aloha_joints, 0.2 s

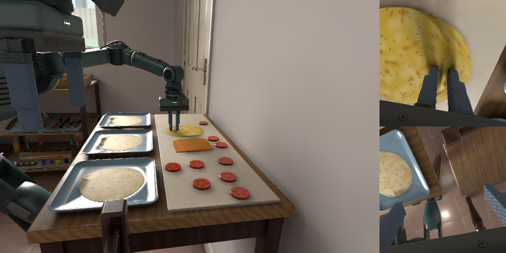R joints 134 60 -106 107 -63 105 -133, 383 -290 232, -1 0 -100, 0 -100 0, 110. L joints 105 43 -115 84 102 -76 -44, 532 262 24, 2 0 -100, -99 -14 -2, 14. Torso joints 266. Base. Camera 546 -599 310, 5 95 -31, 100 -4 3
[1.831, 0.745, -2.004, 1.471, 1.780, -1.328, -0.765, 0.13, 2.336, 1.055, -1.859, 1.869, -1.094, 1.833, -2.319, 1.00, 0.266, 0.000, 0.000, 0.000]

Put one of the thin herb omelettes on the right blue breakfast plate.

[1.822, 0.736, -2.001, 1.445, 1.785, -1.332, -0.781, 0.00, 2.336, 1.054, -1.859, 1.868, -1.094, 1.833, -2.319, 1.00, 0.266, 0.000, 0.000, 0.000]
